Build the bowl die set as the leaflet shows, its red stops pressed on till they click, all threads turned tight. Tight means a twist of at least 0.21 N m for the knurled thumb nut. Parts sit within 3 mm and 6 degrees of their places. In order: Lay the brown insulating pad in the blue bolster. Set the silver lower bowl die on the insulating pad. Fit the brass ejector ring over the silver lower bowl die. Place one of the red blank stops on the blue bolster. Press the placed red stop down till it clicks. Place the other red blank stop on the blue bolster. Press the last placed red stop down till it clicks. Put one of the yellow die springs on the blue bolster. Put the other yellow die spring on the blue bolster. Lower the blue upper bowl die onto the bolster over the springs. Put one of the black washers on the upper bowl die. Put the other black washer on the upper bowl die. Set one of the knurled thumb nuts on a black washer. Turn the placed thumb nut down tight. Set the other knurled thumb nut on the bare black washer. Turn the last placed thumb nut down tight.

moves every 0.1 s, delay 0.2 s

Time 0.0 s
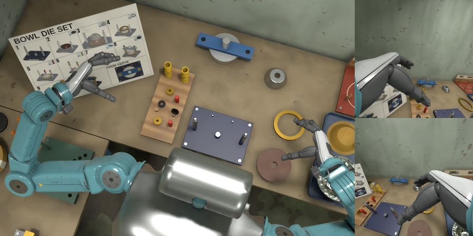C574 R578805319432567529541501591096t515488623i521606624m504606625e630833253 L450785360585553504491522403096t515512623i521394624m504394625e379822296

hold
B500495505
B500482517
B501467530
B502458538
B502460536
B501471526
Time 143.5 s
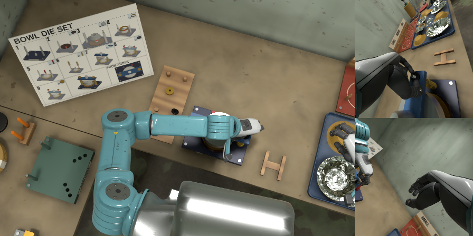C574 R607796317483586548476449583019t515530625i523564625m506564625e648746210 L550841332500600502406501467014t518474607i518434608m506455563e453793325

Lm500502507
Lm500501507
Lt500501499m500500506
hold
hold
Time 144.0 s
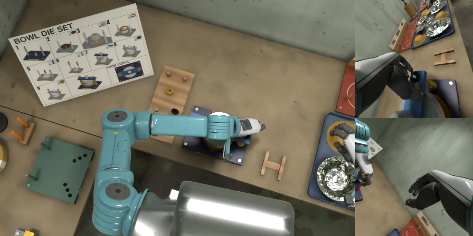C574 R607796317483586548476449583019t515530625i523564625m506564625e648746210 L549841332500600502406501467024t517481607i516426608m506457571e453793325

L496489502
L491477505500501500500
L481472512498504501500
L471473517495508502500
L464475522492513503500
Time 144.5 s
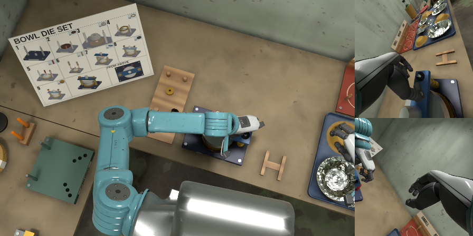C574 R607796317483586548476449583019t515530625i523564625m506564625e648746210 L547834333500600502405501468025t517481606i516425608m506457574e452791327

L460480524490515503500
L457486526490516503500
L456492527490516503500
L457500527490517503500
L457508526490517503500
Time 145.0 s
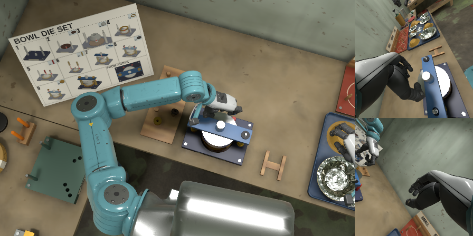C574 R607796317483586548476449583019t515530625i523564625m506564625e648746210 L526824345494599488401493493025t517481606i516425608m506457574e437777332

L459516525490517503500
L462522523490516503500
L466526520492515503500
L470526518493513503500
L477522514496509502500
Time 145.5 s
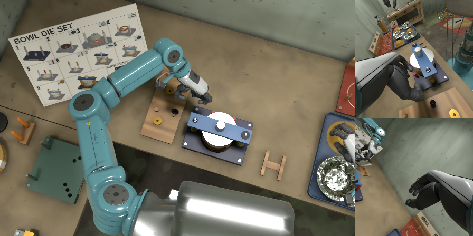C574 R607796317483586548476449583019t515530625i523564625m506564625e647746210 L504831358483595473403490524025t517481606i516425608m506457574e436775332

L483516510498504502500
L490509505
hold
L500501500
hold
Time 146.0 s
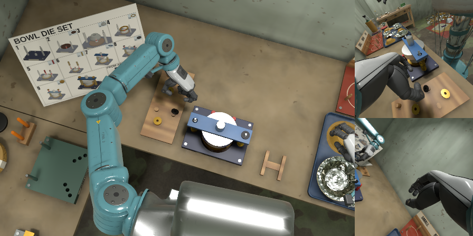C574 R607796317483586548476449583019t515530625i523564625m506564625e648746210 L494839363478593470407489535025t517481606i516425608m506457574e444777334

R500501500 L500501500
R500505500e500504501 L500506500500501500500e501510499
R500513500e501510502 L500514500e502526496
R500522500e501517503 L500522500e503538494
R500526501e501520503 L500525501e504539494
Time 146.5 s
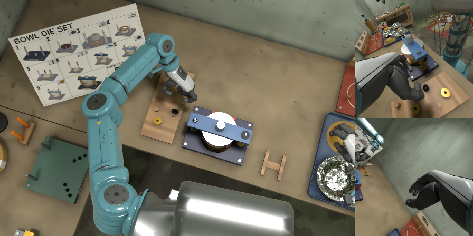C574 R607797317483586548476449583019t515530625i523564625m506564625e648747210 L494841363477593470407489536025t517481606i516425608m506457574e444779333

R500526500e501520503 L500526501e504537495
R499523500e501518502 L500523500e503535496
R499516500e500515501 L500516500e500532497
R500507499e500508499 L500507500e500523498
R500501499 L500501500e501510498
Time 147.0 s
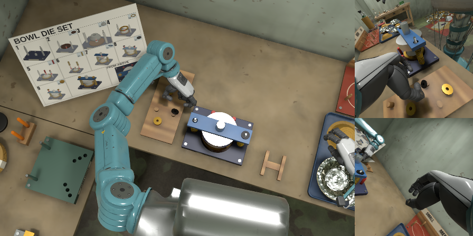C574 R607810317483586548476449583019t515530625i523564625m506564625e648756212 L494854363477593470407489536025t517481606i516425608m506457574e446798331

hold
hold
L501501500500500500500
hold
hold
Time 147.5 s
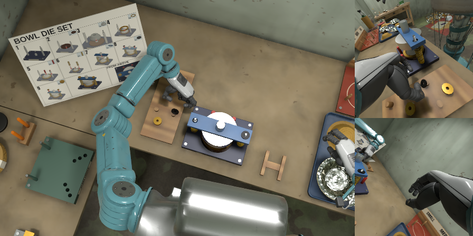C574 R607811317483586548476449583019t515530625i523564625m506564625e648758211 L494855363477593470407489535025t517481606i516425608m506457574e446804330

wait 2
L499511500497500503500
L498523499493500505500
L498529497491500507500
L497529495492500507500
L495524494495500504500
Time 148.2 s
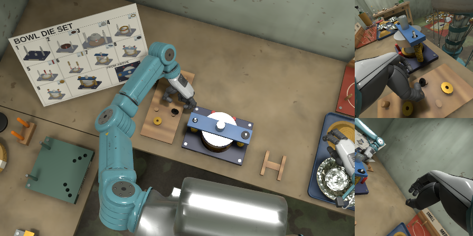C574 R607811317483586548476449583019t515530625i523564625m506564625e648758211 L494859363474590466408487536025t517481606i516425608m506457574e451804331

L495517495
L497509497
hold
hold
hold
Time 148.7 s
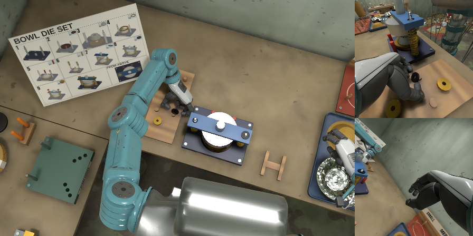C574 R607811317483586548476449583019t515530625i523564625m506564625e648758211 L492870360469585458409485537025t517481606i516425608m506457574e458805332

Lt500496500i500505499
hold
Li501505500
Li500505500
Li500505500
Lt500497500i500505500
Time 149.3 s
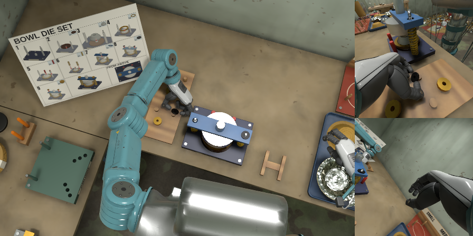C574 R607811317483586548476449583019t515530625i523564625m506564625e648758211 L492870360469585459408484537019t517477606i517430607m506457574e458805332

Lt501497500i501505500
Lt501496500i501505500
Lt500499500i500501500
Li500502499
Lt500497499i501503498m500500497
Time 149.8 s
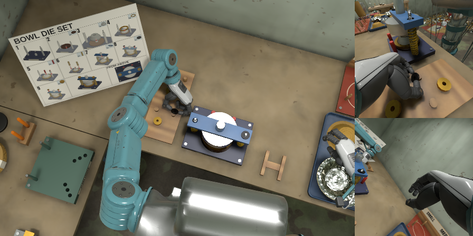C574 R607811317483586548476449583019t515530625i523564625m506564625e648758211 L492870360469585459408484537013t517475606i518436608m506457574e458805332

hold
Lt500496498i501505498m500500497
Lt500497498m500500497
Lt500499499i500504499m500500497
Lm500500497
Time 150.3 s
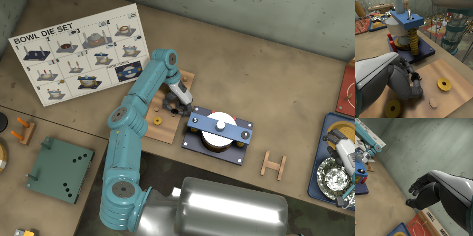C574 R607811317483586548476449583019t515530625i523564625m506564625e648758211 L492870360469585459408484537012t518474607i518436608m506457571e458805332

Lt499499499m500499498
L500496500
L500487499
L502477498503499499500
L504469496507496497500
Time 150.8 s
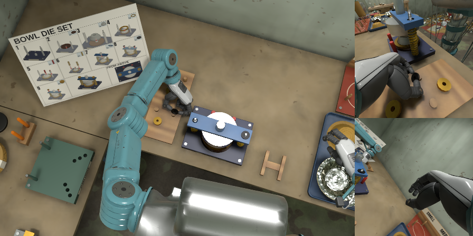C574 R607811317483586548476449583019t515530625i523564625m506564625e648758211 L492869360469585459408484537013t517474607i518436608m506456567e458805332

L504464494511493496500
L505460492515490494500
L507458490518489492500t500498498
L511456487521487491500i501505498
L515454482523486490500t500497498m500500499
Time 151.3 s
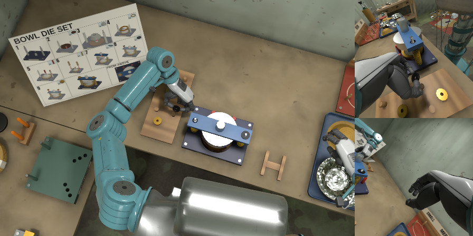C574 R607811317483586548476449583019t515530625i523564625m506564625e648758211 L494853358477593471405484526013t517474607i518436608m506456567e440807326

L522461476523486490500m500500498
L528473472521487491500m500500497
L526488475515491493500t500497498
L519502482507496496500m500499498
L511508490502499498500
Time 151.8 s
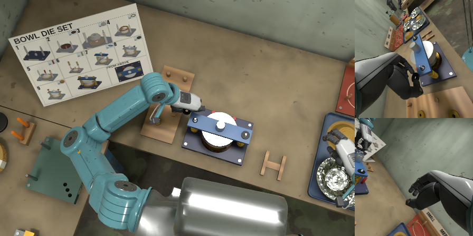C574 R607811317483586548476449583019t515530625i523564625m506564625e648758211 L504833349496600508400496496013t517473607i518435609m506456565e424809315

hold
Lt499500499i500504498m500501501
Lm500501502
Lm500501503
Lm500500503
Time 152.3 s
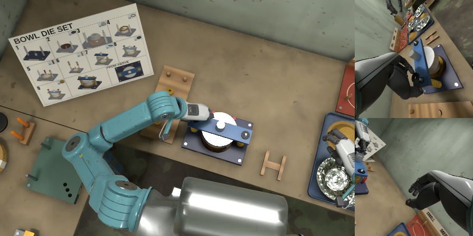C574 R607811317483586548476449583019t515530625i523564625m506564625e648758211 L509834344499599514400500492013t518473607i518435609m506455564e424812312

hold
hold
L500501500
hold
L500502500501500499500
hold
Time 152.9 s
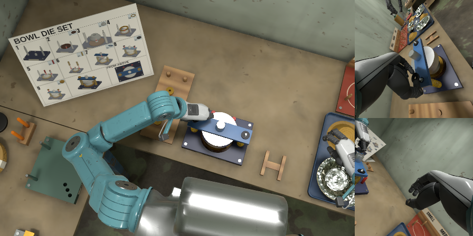C574 R607811317483586548476449583019t515530625i523564625m506564625e648758211 L509834345499599514400500493013t517474607i517436608m506456567e424812312

L500501500501500499500
L500501501
L500501501501500499500
L500501500
L500501499501500499500
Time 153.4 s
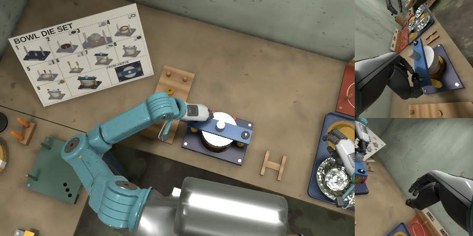C574 R607811317483586548476449583019t515530625i523564625m506564625e648758211 L509835345501599515400502493013t517474607i517436608m506456567e424812311

L500501500
L499502500500501499500
L500504500500501499500
L500505500
L500505500
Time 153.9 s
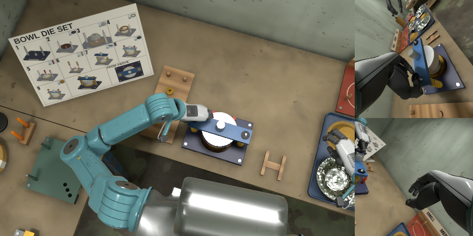C574 R607811317483586548476449583019t515530625i523564625m506564625e648758211 L509836345502599517400504493013t517474607i517436608m506456567e423812310

L500506500
L500506500
L500506500
L500506500
L500504500
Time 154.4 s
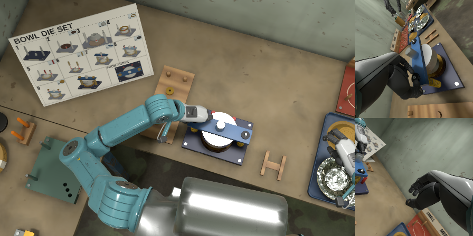C574 R607811317483586548476449583019t515530625i523564625m506564625e648758211 L509839345503599517400504493013t517474607i517436608m506456567e422813309

L500502500
hold
hold
hold
hold
